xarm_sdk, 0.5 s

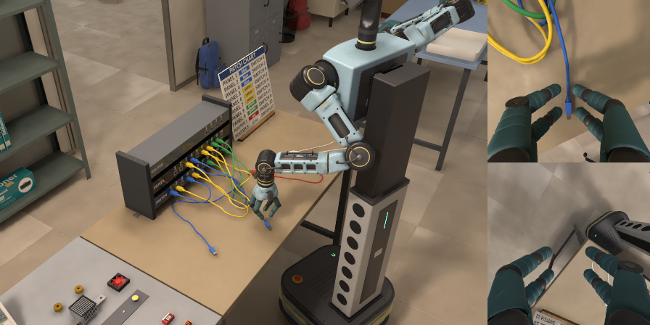R 267 -422 229, 0 0 -100, -81 59 0, 44, tips 19 -30 131, 19 30 131, -19 30 131, -19 -30 131. L 90 384 44, 1 0 -100, -27 -96 0, 13, tips 18 11 131, 19 -18 131, -19 -17 131, -19 17 131. Base. Camera -889 1259 1219, 63 -50 -59, -62 -78 0
right.set_servo_cartesian([267.5, -422.5, 229.3, 179.9, 0.2, -126.2])
right.set_gripper_position(339)
right.move_thumb(18.8, -30.4, 131.0)
right.move_index(18.6, 30.3, 131.0)
right.move_middle(-18.6, 29.8, 131.3)
right.move_ring(-18.6, -29.9, 131.2)
left.set_servo_cartesian([90.2, 384.2, 44.4, -179.8, -0.4, -15.9])
left.set_gripper_position(102)
left.move_thumb(18.4, 11.5, 130.5)
left.move_index(18.6, -18.1, 131.2)
left.move_middle(-18.6, -16.9, 130.7)
left.move_ring(-18.6, 17.3, 130.6)
base.move(0.0, 0.0, 0.0)

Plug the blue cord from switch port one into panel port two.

right.set_servo_cartesian([267.4, -422.4, 229.4, 179.9, 0.1, -126.2])
right.set_gripper_position(341)
right.move_index(18.6, 30.9, 131.3)
right.move_ring(-18.6, -29.6, 131.2)
left.set_gripper_position(0)
left.move_thumb(18.4, 6.1, 130.1)
left.move_index(18.6, -4.6, 129.1)
left.move_middle(-18.6, -3.9, 127.7)
left.move_ring(-18.6, 3.2, 128.2)
